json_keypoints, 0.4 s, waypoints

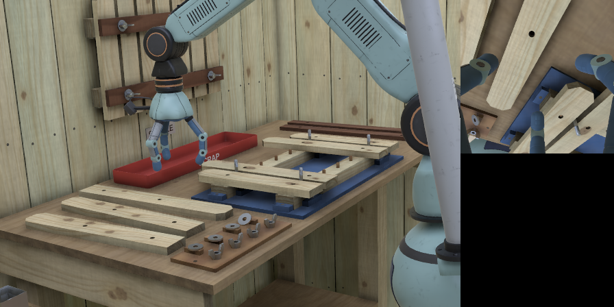R 521 16 105, 0 1 -100, -16 -99 -1, 92, tips 0 -54 147, 46 27 146, -46 27 146. Base. Camera -271 1234 467, 46 -86 -24, -89 -46 -6
{"arm": {"points": [521.0, 15.3, 225.1, 530.3, 71.6, 105.6, 512.3, -38.8, 104.6], "thumb": [0.0, -54.4, 146.8], "index": [46.4, 26.6, 146.2], "middle": [-46.4, 27.3, 146.3]}, "base": [0.0, 0.0, 0.000]}

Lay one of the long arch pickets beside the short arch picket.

{"arm": {"points": [564.3, 103.8, 197.8, 573.2, 161.2, 78.8, 555.2, 50.8, 76.9], "thumb": [0.0, -54.5, 146.8], "index": [46.2, 26.8, 146.2], "middle": [-46.3, 27.7, 146.3]}, "base": [0.0, -0.1, 0.000]}
